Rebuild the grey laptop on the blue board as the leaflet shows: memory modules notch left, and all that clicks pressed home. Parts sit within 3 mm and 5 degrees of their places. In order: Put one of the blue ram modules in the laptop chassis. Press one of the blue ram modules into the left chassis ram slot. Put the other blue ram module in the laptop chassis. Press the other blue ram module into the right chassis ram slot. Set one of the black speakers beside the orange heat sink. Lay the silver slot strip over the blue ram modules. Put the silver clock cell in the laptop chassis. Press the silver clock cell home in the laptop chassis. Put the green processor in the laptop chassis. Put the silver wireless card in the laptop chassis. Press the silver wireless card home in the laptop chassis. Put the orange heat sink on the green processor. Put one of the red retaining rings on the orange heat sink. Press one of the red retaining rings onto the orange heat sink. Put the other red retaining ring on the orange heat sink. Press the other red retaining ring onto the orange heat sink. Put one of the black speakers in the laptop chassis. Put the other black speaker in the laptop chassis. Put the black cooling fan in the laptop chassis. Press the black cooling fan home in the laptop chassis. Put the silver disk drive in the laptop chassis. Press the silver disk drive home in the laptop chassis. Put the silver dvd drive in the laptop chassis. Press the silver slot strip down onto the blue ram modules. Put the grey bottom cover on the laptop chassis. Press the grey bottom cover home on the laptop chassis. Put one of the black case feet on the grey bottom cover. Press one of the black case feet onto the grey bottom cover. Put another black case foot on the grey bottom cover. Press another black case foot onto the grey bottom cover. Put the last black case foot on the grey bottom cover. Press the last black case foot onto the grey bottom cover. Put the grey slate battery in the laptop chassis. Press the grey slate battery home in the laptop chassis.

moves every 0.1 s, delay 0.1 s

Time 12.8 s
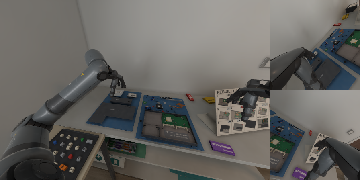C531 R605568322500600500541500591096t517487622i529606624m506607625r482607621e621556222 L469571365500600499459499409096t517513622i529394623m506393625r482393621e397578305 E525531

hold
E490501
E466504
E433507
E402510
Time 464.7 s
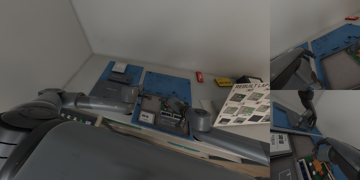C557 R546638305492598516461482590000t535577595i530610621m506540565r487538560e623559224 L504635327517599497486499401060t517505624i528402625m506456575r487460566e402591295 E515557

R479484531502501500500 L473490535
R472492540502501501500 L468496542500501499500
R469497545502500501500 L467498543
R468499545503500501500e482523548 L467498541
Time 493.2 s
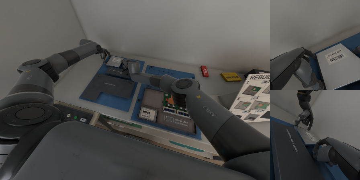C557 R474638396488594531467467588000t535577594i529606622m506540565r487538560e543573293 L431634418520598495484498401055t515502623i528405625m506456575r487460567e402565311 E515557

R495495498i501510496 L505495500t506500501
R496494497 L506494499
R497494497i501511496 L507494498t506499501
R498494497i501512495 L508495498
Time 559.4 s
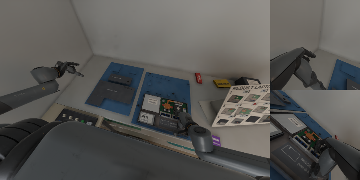C557 R565652287501600505519495598018t517522608i526570609m506544575r487540567e623555221 L393618367549578539561502421071t517513622i529396624m506456575r487460567e370551244 E515557

L501510494485491509500e501516506
L498502494489501513500e503528500
L496496496493509513500e505533495
L496496497495513512500e506533494
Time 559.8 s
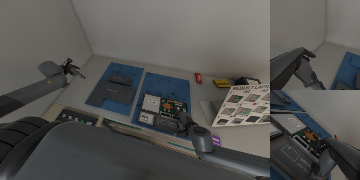C557 R565652287501600505519495598018t517522608i526570609m506544575r487540567e623555220 L393621364534590527567497426071t517513622i529396624m506456575r487460567e370559247 E515557

L498496497496515511500e508533496
L501498497496516509500e510533497
L504499497496517508500e512532500
L506500496497518508500e513531501
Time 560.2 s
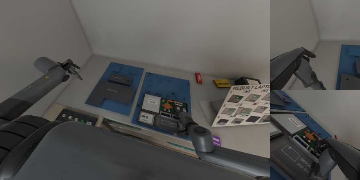C557 R565652287501600505519495598018t517522608i526570609m506544575r487540567e623555220 L393620362525596514549500413071t517513622i529396624m506456575r487460567e374573245 E515557

L508501496498518506500e514530503
L510501497498518505500e515528505
L511501497498518505500e515525506
L512501497499517504500e514522506
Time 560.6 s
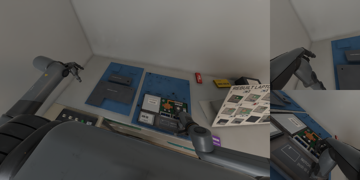C557 R565652287501600505519495598018t517522608i526570609m506544575r487540567e623555221 L396621360519598504523499403071t517513622i529396624m506456575r487460567e380587246 E515557

L512501497500516503500e514520506
L512501498500515503500e514518506
L511501498500514502500e512515506
L509501499501512502500e510512505
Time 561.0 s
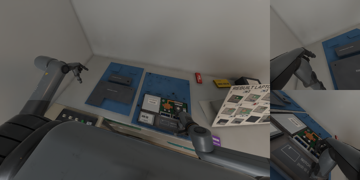C557 R565652287501600505519495598018t517522608i526570609m506544575r487540567e623555221 L402621359515599499499500400071t517513622i529396624m506456575r487460567e387596248 E515557

L508500499501510501500e509510504
L507500499501508501500e507507504
L504500500501505501500e504505502
L502500500e502502501
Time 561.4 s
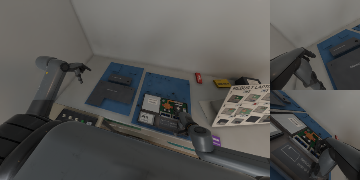C557 R565652287501600505519495598018t517522608i526570609m506544575r487540567e623555220 L405621359513599499485501401071t517513622i529396624m506456575r487460567e391600250 E515557

Le501501501
hold
hold
hold
L500508500500501500500
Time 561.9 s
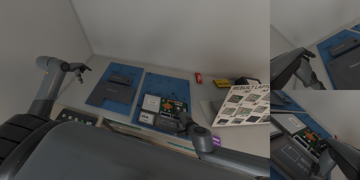C557 R565651287501600505519495598018t517522608i526570609m506544575r487540567e623555220 L405621359513599499484501401071t517513622i529396624m506456575r487460567e391601250 E515557

L501517500
L500524500
L500527500
L500529499
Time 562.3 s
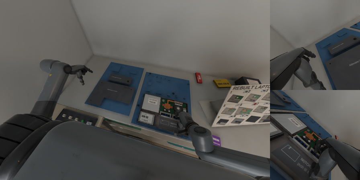C557 R565651287501600505519495598018t517522608i526570609m506544575r487540567e623555220 L405628359513599499483501401071t517513622i529396624m506456575r487460567e392602249 E515557

L500529499
L500529500500500500500
L501528500
L500523500
